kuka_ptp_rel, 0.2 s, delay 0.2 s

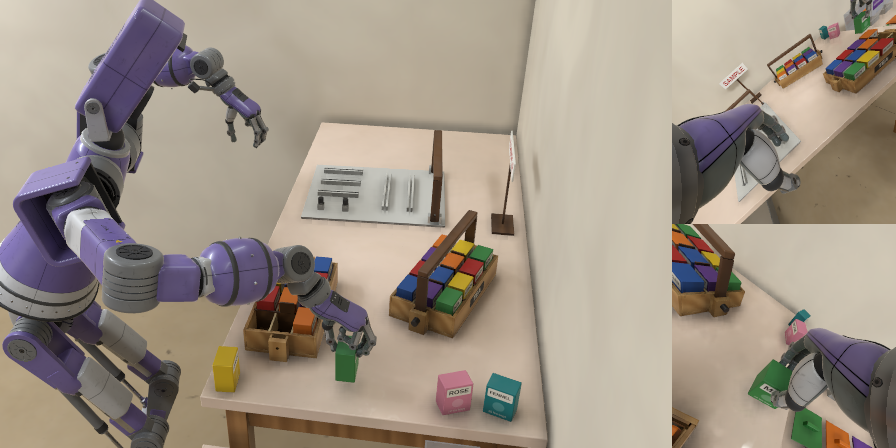R joints 132 63 -118 98 63 -52 60, 582 -340 103, 0 0 -100, 98 -21 0, 34, tips 15 22 124, 24 72 125, 7 72 125, -10 43 56. L joints 105 112 -64 131 105 -62 -2, 341 363 223, 0 0 -100, -92 39 0, 54, tips 15 -12 124, 24 -81 125, 6 -81 125, -10 -40 66. Torso joints 432. Base. Camera 521 -1425 1064, 3 85 -53, 100 -4 0

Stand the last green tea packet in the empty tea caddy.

R: PTP_REL {A1 -0.07, A2 0.00, A3 -0.01, A4 -0.20, A5 0.12, A6 0.16, A7 -0.17}
R: GRIP(19.3)
L: PTP_REL {A1 -0.04, A2 -0.17, A3 0.13, A4 0.08, A5 -0.15, A6 -0.08, A7 0.29}
SET_base({forward 1.5, left 13.0, turn_left -2.23})
